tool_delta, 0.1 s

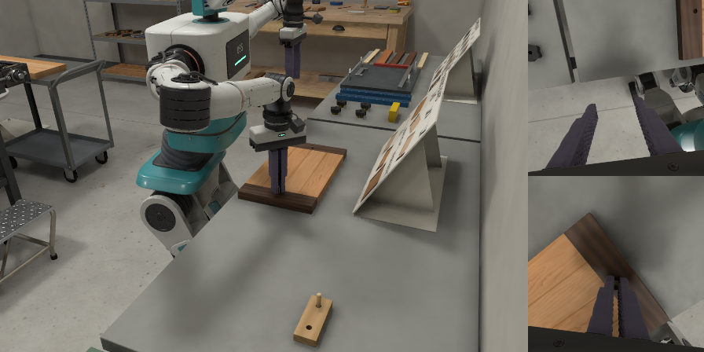R 27 562 978, 0 100 0, -93 0 -37, 7. L 91 423 1474, 0 100 0, -40 0 -92, 54. Base. Camera 602, -1 48 88, 100 2 0

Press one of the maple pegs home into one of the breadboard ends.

R500500500500500500518 L500500500 B500500500
